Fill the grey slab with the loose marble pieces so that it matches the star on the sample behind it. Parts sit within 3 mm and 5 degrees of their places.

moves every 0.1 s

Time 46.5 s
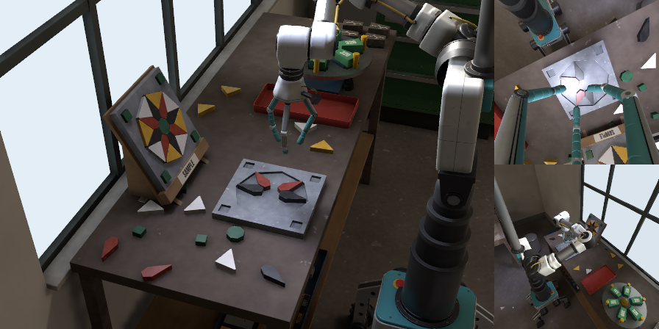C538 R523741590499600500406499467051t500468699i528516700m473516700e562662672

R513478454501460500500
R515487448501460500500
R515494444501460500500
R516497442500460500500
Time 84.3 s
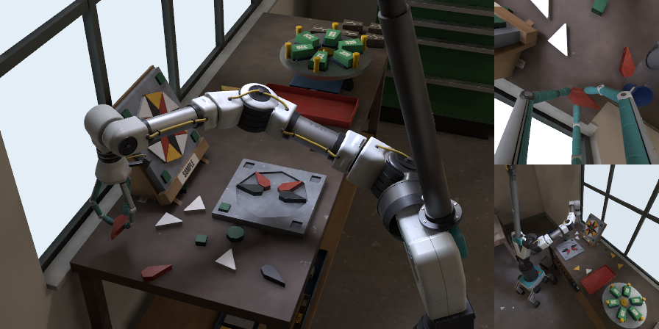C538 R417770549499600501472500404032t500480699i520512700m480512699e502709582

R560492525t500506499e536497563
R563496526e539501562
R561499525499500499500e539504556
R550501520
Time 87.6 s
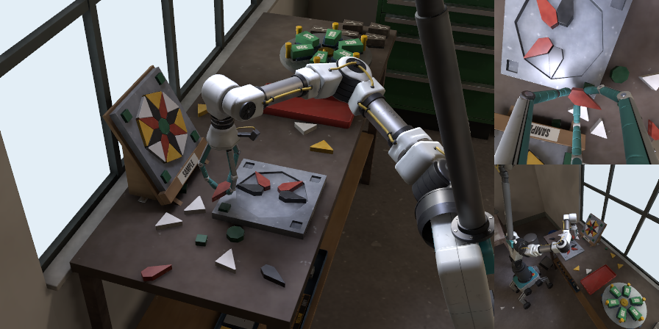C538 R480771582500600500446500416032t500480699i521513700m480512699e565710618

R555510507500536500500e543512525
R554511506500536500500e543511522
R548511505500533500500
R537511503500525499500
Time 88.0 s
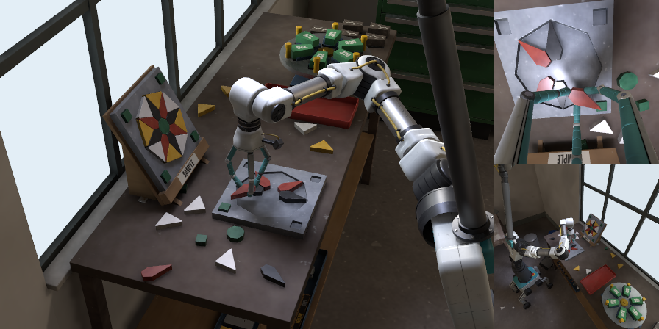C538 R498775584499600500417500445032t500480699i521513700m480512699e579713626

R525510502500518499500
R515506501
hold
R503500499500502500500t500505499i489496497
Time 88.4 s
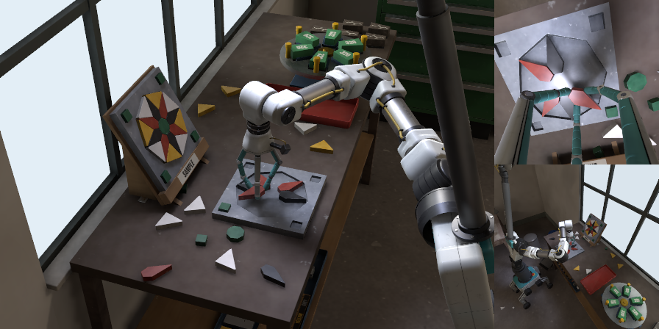C538 R503778585500600500411500455032t500480699i521513700m480512699e584716628

hold
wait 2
R501499499
R501501498
R501502498
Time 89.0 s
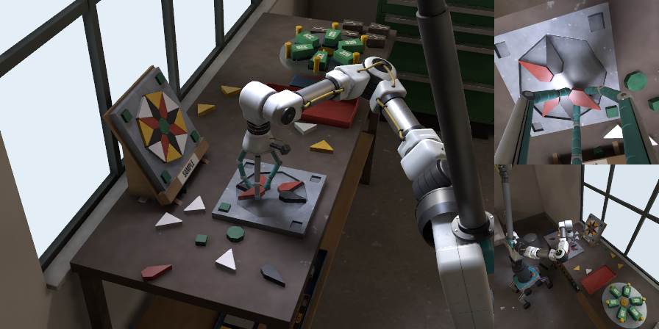C538 R503778585500600500410500456032t500480699i520513700m480512699e584716628

R501503498
R501505499
R501507499
R501508499
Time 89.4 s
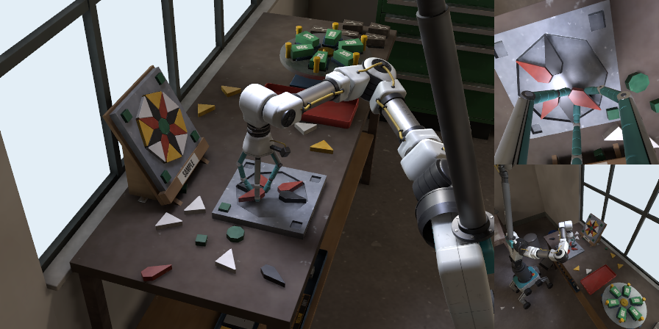C538 R503780585500600500410500456032t500480699i520513700m480512699e584717628

R501508499
R501506499
R501505499
hold
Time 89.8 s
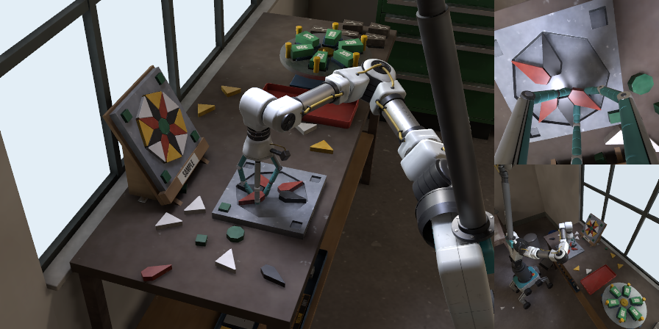C538 R503782585500600500410500456032t500480699i520513700m480512699e584718628

hold
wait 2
R501499499t500504499i492496498m508497498
Rt500501499i497499499m503499499
Rt500499500i501500500m499500500
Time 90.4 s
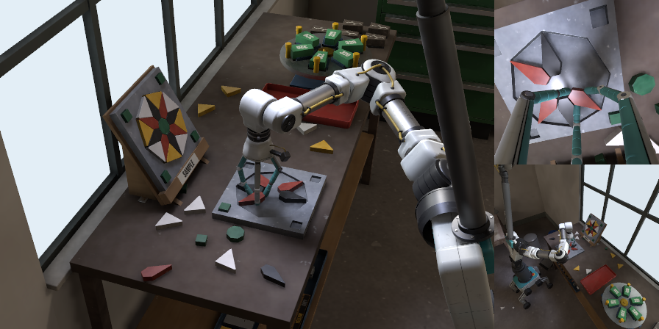C538 R503783585500600500410500456034t500479699i521513700m479512699e584718629

Rt500499500i501501500m499501500
Rt500498500i501501500m498501500
Rt500497500i502501500m498501500
Ri502501500m498501500
Rt500497500i501500500m499500500
Ri499499500
Ri499499500
hold
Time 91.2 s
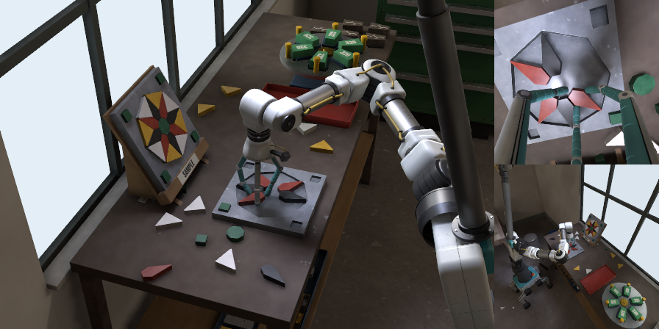C538 R503783585500600500410500456040t500474699i523514700m477514700e584718629

hold
R501490498500499500500t500494500i505502500m496502500
R501482497500497500500
R501474488500489500500m497502500
R502471477500481500500e491485493
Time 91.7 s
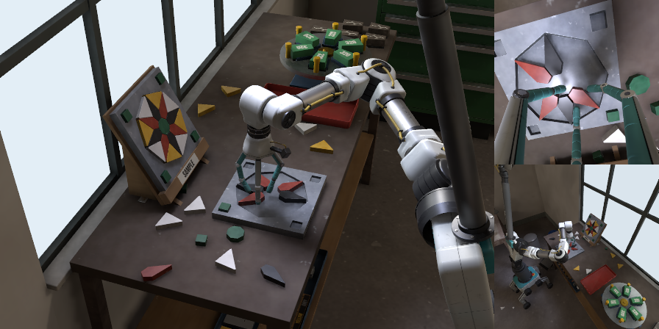C538 R503779584500600500412500452050t500468699i527516700m473516700e583717628

R503475462500471500500
R505481451500464500500
R505489445500460500500
R505494443500458500500
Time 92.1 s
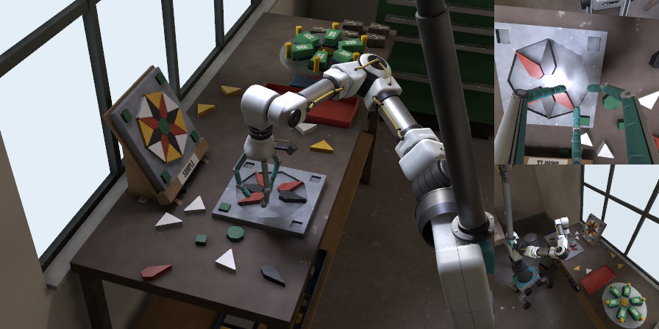C538 R504773571500600500434500425051t500468699i528516700m473516700e578712625

R505497443500457500500e474488485
R505498444500457500500
R506499444500457500500
R505499445499457500500
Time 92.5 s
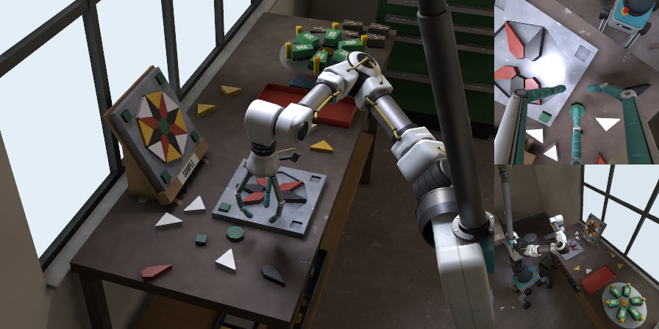C538 R506772554500600501475501403051t500468699i528516700m473516700e569707619

R505499445499457499500
R505499445499457499500e468492477
R505500443500457500500
R505502442500458500500
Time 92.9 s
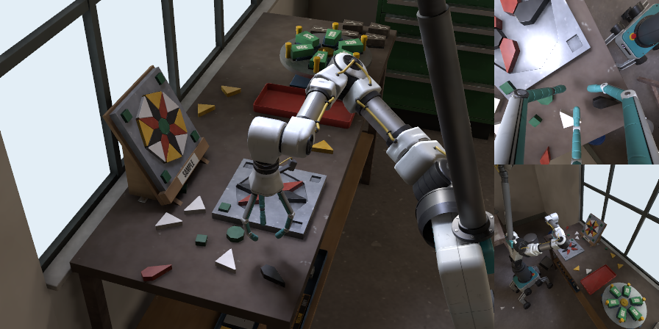C538 R507773537500600500521500402051t500468699i528516700m473516700e559705612

R505507444500460500500
R505513450499464500500
R504518464499471500500
R503520479499479500500e486510491
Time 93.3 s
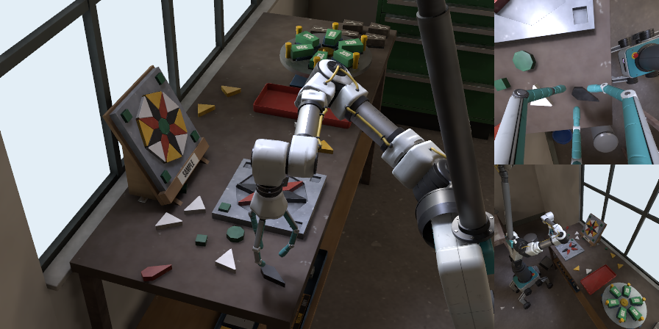C538 R508776521500600500558500419051t500468699i528516700m473516700e548705603

R502515491499487500500e494509498
hold
hold
hold
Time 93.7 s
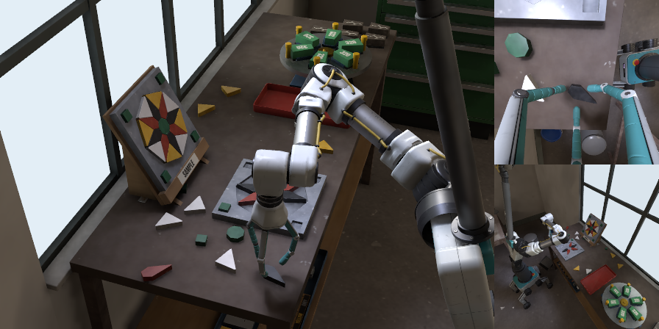C538 R509780519500600500567500426051t500468699i528516700m473516700e546707602

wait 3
R501500499
R500502499
R500506499
R500509499
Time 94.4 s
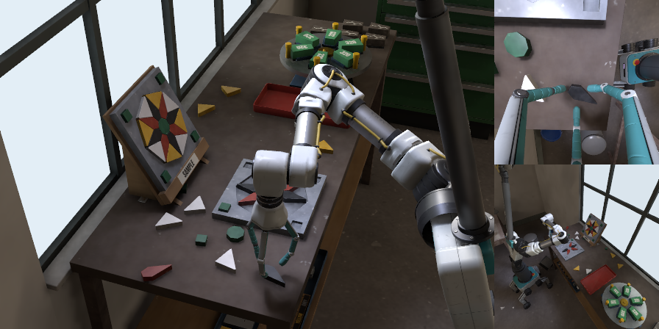C538 R508781519500600499567499426051t500468699i528516700m473516700e546707602

R501511499
R501512499
R501511499
R501509498
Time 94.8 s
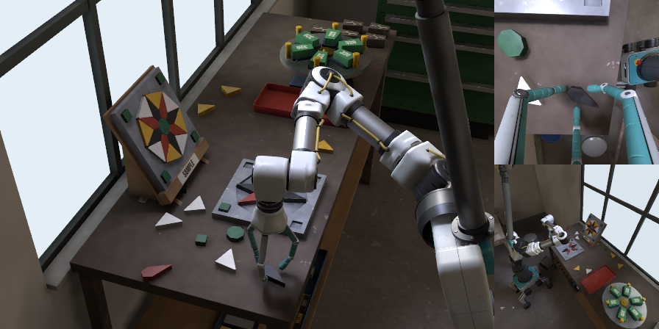C538 R508784519500600499567499426051t500468699i528516700m473516700e546709603

hold
hold
R501500499
Rt500502500i497498500m503498500
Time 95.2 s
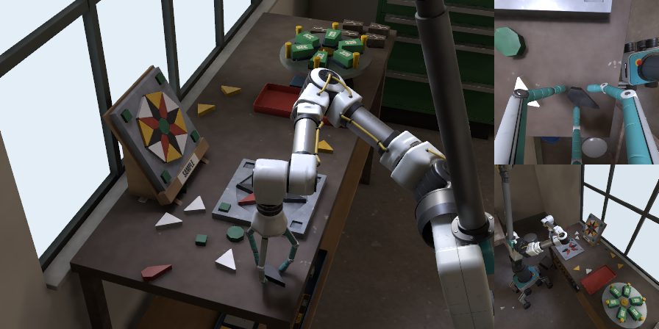C538 R508786519500600499567499426051t500468699i528516700m473516700e545710603

Rt500505500i495497500m504497500
Ri495497500m504497500
Rt500505500i495497500m504498500
Rt500505500i495497500m505498500
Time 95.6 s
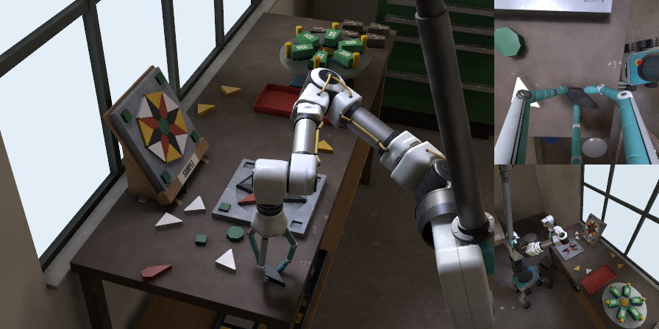C538 R508786519500600499567499426037t500475699i521512700m478512700e545710603

Rt500505500i495497500m505498500
Rt500500501i499500500m501500500
Rt500503499i494497498m505497498
Rt500507498i490494497m509494497
hold
Rt500506498i491495497
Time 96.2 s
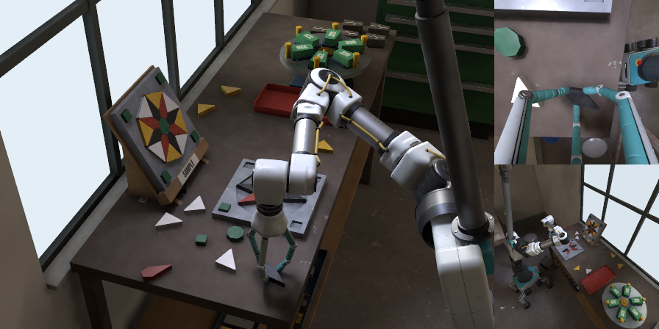C538 R508787519500600499567499426033t500477699i519511700m480511699e545710603

Rm509496497
hold
hold
R501492499
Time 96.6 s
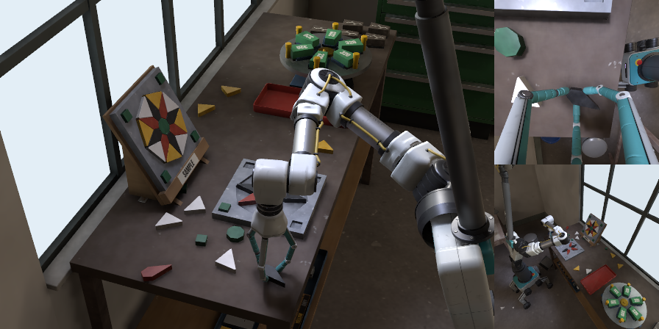C538 R508787519500600499567499426033t500477699i519511700m480511699e545710603

R501485500501502500500
R501476506501506500500
R501471515501511500500
R501473532500518500500e527493522
